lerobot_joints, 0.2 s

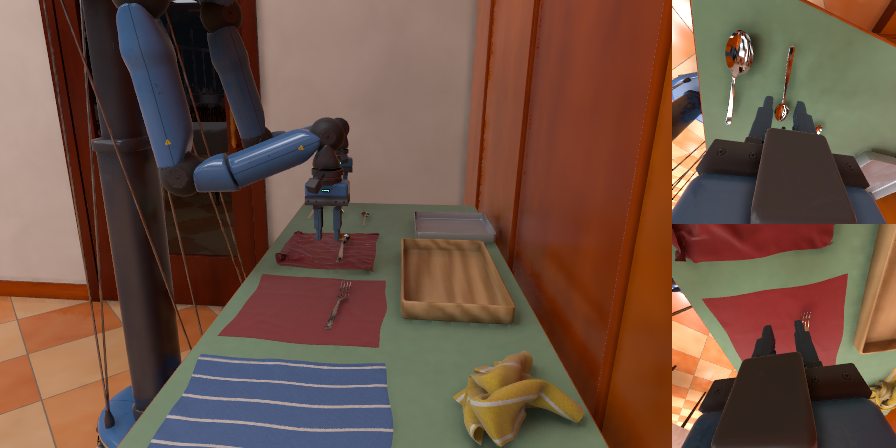R joints -12 1 109 0 -111 -79, 428 -142 124, 0 0 -100, 100 1 0, 30. L joints 46 9 90 0 -99 53, 364 512 71, 0 0 -100, 99 16 0, 31. Torso joints 728. Base. Camera 597 -1183 468, -14 95 -29, 99 14 -1
{"right_j1.pos": -11.8, "right_j2.pos": 1.4, "right_j3.pos": 109.1, "right_j4.pos": 0.2, "right_j5.pos": -110.6, "right_j6.pos": -78.8, "right_grip.pos": 32, "left_j1.pos": 46.3, "left_j2.pos": 8.8, "left_j3.pos": 90.4, "left_j4.pos": 0.1, "left_j5.pos": -99.4, "left_j6.pos": 52.7, "left_grip.pos": 33, "t1.pos": 728.5, "forward.pos": 0.0, "left.pos": 0.0, "turn_left.pos": 0.0}

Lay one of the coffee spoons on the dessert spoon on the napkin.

{"right_j1.pos": -11.8, "right_j2.pos": 1.4, "right_j3.pos": 109.1, "right_j4.pos": 0.2, "right_j5.pos": -110.6, "right_j6.pos": -78.8, "right_grip.pos": 32, "left_j1.pos": 46.4, "left_j2.pos": 9.0, "left_j3.pos": 87.1, "left_j4.pos": 0.1, "left_j5.pos": -96.3, "left_j6.pos": 53.1, "left_grip.pos": 33, "t1.pos": 728.5, "forward.pos": -0.1, "left.pos": 0.0, "turn_left.pos": 0.0}
